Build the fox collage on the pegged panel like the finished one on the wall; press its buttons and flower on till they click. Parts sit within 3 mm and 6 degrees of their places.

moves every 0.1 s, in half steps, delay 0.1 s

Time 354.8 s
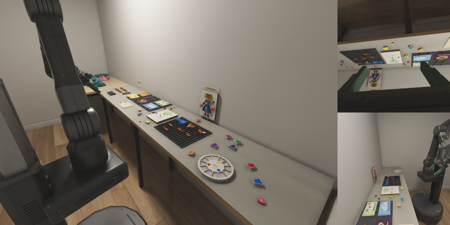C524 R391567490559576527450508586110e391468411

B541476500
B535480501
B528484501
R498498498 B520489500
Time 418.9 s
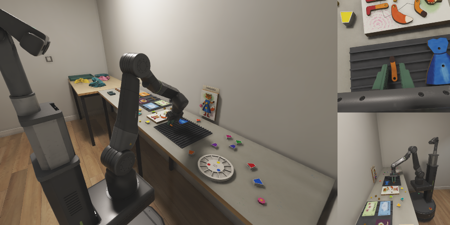C524 R503630494473587540583500555023e464519423

hold
R500498498502500500485
hold
hold
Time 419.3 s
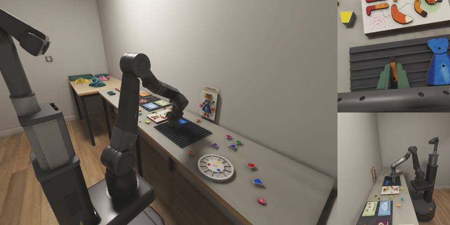C524 R503630494473587541583500555011e464519423

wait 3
R498494500
R498486500
R497470506500496498500
R493454515500490500500
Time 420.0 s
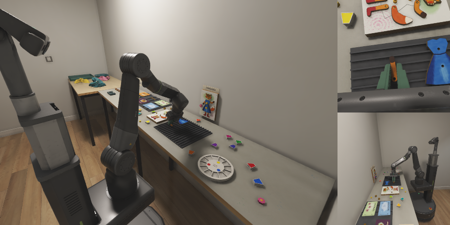C524 R503629494473587541583500555011e464519422

R485450536500478500500
R478454557500468500500
R474466566500464500500
R474478568500462500500
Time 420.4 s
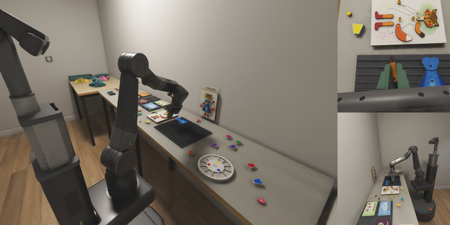C524 R500619502467587536574500568011e463519424

R474488568500462500500
R476492567500462502500
R476496565502464502500
R476502565502464500500
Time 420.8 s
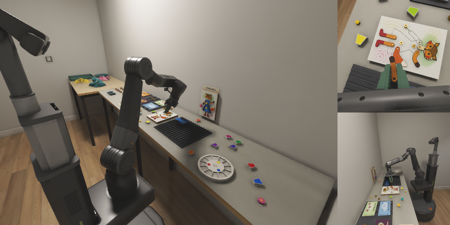C524 R495615518458588524551501586011e466525437

R474508566502464500500
R474514566500464500500
R476524565500464500500
R478532557502468500500
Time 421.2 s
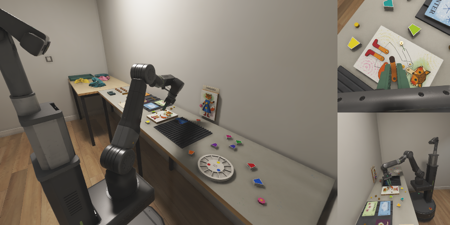C524 R489617533453587511525501597011e468534452

R485536538502476500500
R492532521502486500500
R497520508500494500500
R500508500500498500500
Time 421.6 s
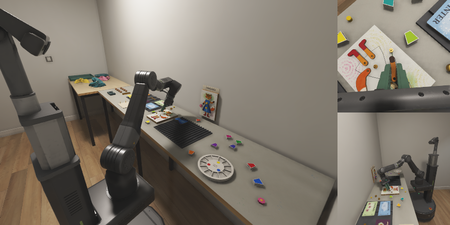C524 R486625542451587503506500600011e469544464

hold
hold
hold
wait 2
R499502496
